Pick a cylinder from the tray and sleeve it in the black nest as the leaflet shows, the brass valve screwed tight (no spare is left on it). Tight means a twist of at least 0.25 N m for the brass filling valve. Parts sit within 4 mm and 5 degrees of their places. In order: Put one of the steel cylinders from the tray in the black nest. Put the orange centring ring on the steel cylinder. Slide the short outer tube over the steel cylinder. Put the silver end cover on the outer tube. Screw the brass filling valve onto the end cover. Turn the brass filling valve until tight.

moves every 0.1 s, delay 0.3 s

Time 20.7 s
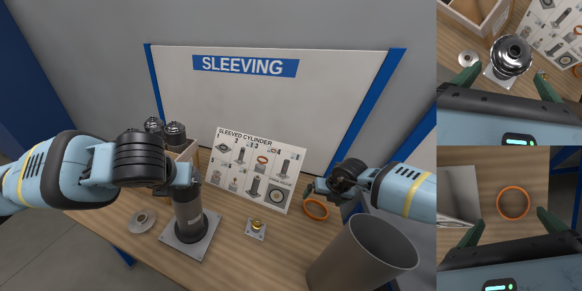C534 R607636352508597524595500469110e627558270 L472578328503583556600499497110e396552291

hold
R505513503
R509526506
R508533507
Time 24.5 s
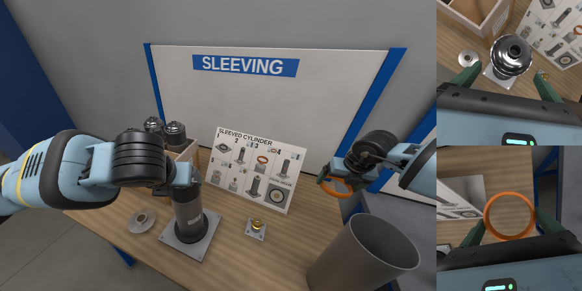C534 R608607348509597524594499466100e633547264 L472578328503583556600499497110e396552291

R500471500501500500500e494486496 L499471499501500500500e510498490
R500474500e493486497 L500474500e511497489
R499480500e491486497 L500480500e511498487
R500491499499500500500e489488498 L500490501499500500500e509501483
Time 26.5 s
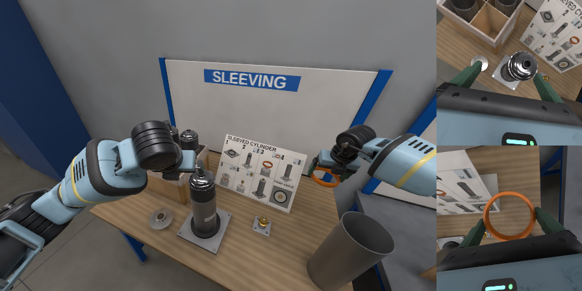C534 R608610362509597524594500467100e629558277 L472581343503582557600499497110e407574296

B504533501
B504530501
B503525501
B503521501
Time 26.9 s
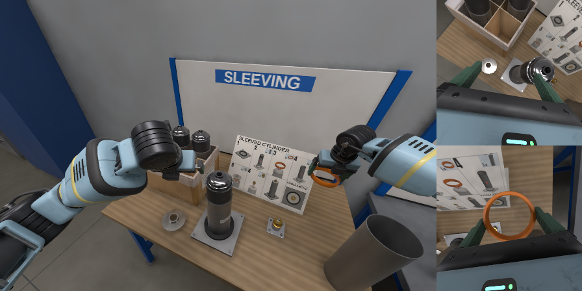C534 R608610362509597524594500466100e629558276 L472581343503582557600499497110e407574296

B502515501
B501509500
hold
hold
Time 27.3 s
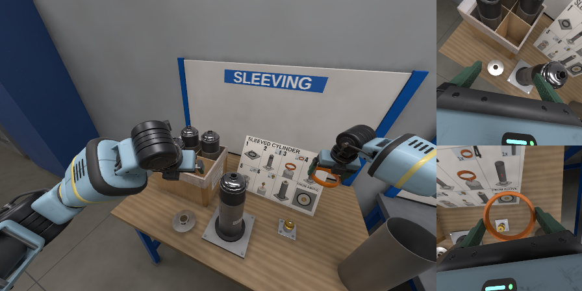C534 R608610362509597524594499466100e628558277 L472581343503582557600499497110e406574296

hold
hold
hold
hold
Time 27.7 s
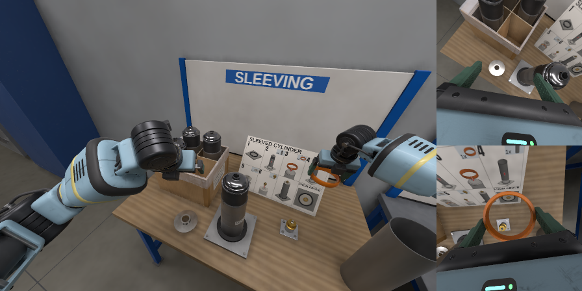C534 R608610362509597524594500466100e627558277 L472581343503582557600499497110e405574296

hold
hold
R487494498500498500500
R473486496500496500500
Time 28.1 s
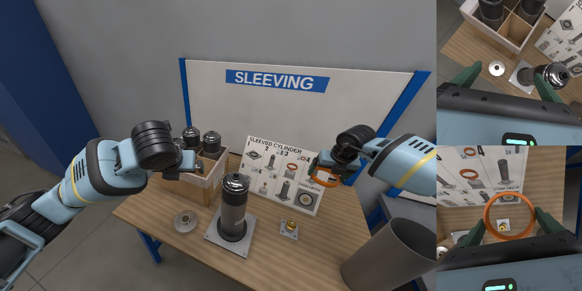C534 R608610362509597524594500466100e627558277 L472581343503582557600499497110e405574296

R461479494500495500500
R453476492500494500500
R448475492500493500500
R448475492500492500500
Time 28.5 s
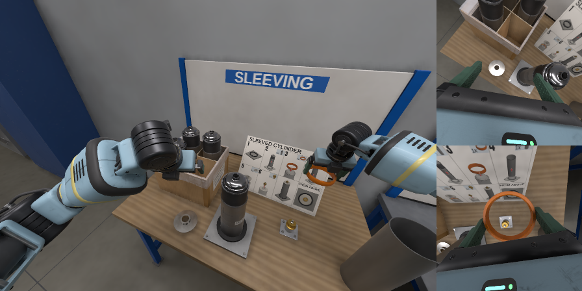C534 R600606361508597525595500470100e627557277 L472581343503582557600499497110e405574296

R447474492500492500500
R448474492499493500500
R449474492499493501500
R448475491500492501500
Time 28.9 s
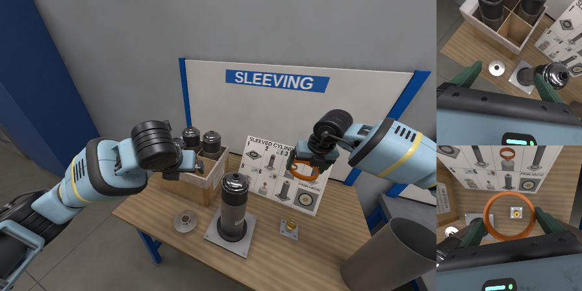C534 R578595358506596526598499481100e622555283 L472581343503582557600499497110e405574296

R448476491500491500500
R446478491500491500500
R445484491500493500500
R444492491500494500500
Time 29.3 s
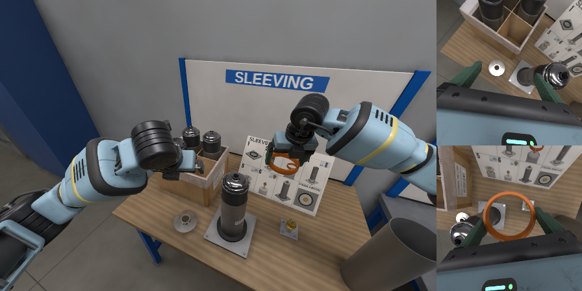C534 R555584354502597526600500492100e612551292 L472581343503582557600499497110e405574296

R446504491500493500500
R449515492500493501500
R459519493500494501500
R470517495500495500500
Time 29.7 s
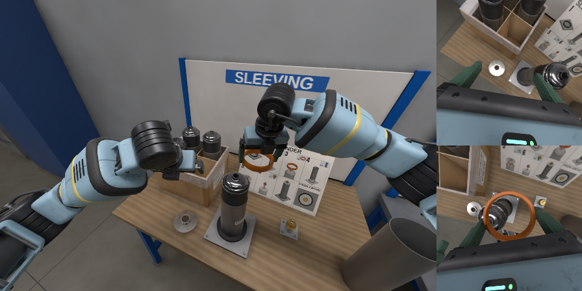C534 R531579351500597526600499503100e598547301 L472581343503582557600499497110e405574296

R485509498
R495503499
hold
hold
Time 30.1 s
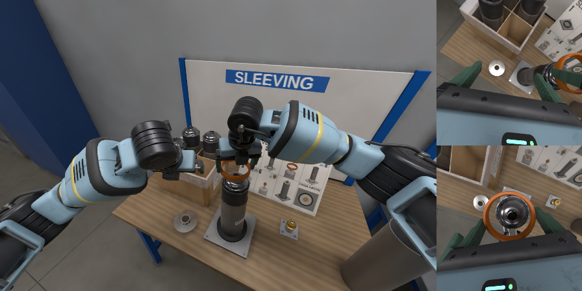C534 R515586348498597525599499511100e586550305 L472581343503582557600499497110e405574296

R505511498
R508521497
R507522497
R504518499
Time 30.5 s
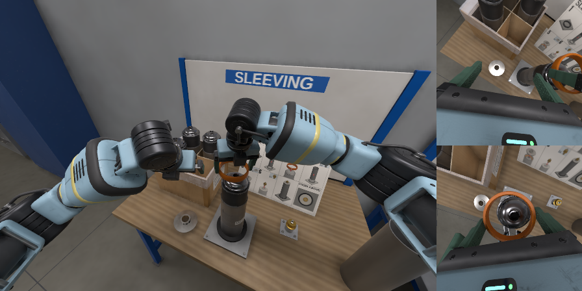C534 R515587348497597526599500512100e585550305 L472581343503582557600499497110e405574296

R501516500
R499514500
R500508500
hold
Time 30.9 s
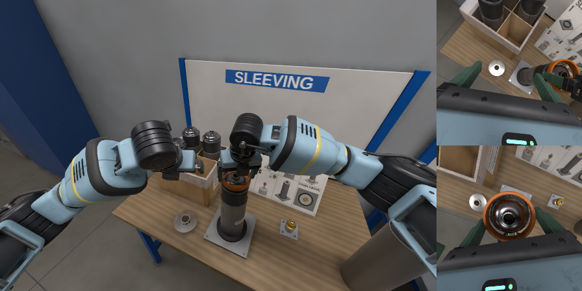C534 R517596347497597525599500511100e588555304 L472581343503582557600499497110e405574296

hold
R500502500500500501514
hold
hold
R500499500500500500500
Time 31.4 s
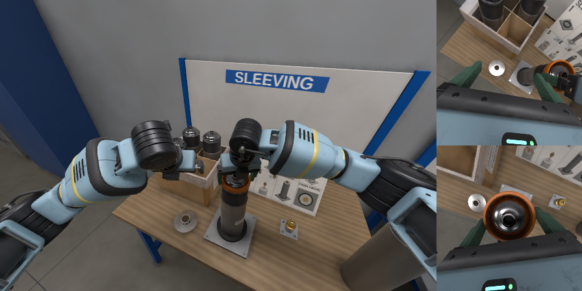C534 R517598347498597526599499511100e588556304 L472581343503582557600499497110e405574296

hold
R500500500
hold
hold
